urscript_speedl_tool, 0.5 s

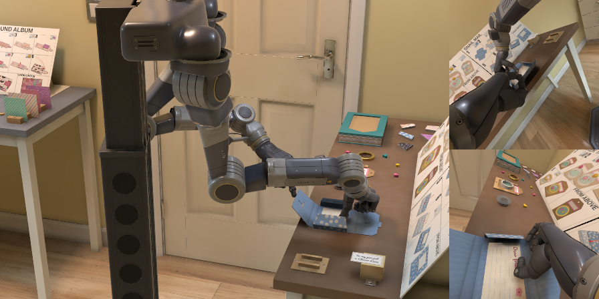R 339 855 1587, -13 97 19, 68 -5 73, 24, tips 17 20 106, 17 74 107, 6 44 74, -10 40 66, -22 39 60. L 151 821 1668, 18 97 -17, -70 24 68, 0, tips 32 -78 94, 29 -109 121, 5 -40 64, -10 -38 58, -22 -38 54. Base. Camera 857, 0 38 92, 100 1 0

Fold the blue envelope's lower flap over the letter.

speedl(in_tool([0.000, 0.000, 0.000, 0.00, 0.00, 0.00]), a=5) # right
rq_move(189) # right
set_thumb([0.000, 0.000, 0.000]) # right
set_index([0.000, 0.000, 0.000]) # right
set_middle([0.000, 0.000, 0.000]) # right
set_ring([0.000, 0.000, 0.000]) # right
set_little([0.000, 0.000, 0.000]) # right
speedl(in_tool([-0.030, -0.060, -0.012, 0.00, 0.00, 0.00]), a=5) # left
rq_move(253) # left
set_thumb([0.000, 0.000, 0.000]) # left
set_index([0.000, 0.001, 0.001]) # left
set_middle([0.000, 0.000, 0.000]) # left
set_ring([0.000, 0.000, 0.000]) # left
set_little([0.000, 0.000, 0.000]) # left
set_base([0.000, 0.000, 0.000])
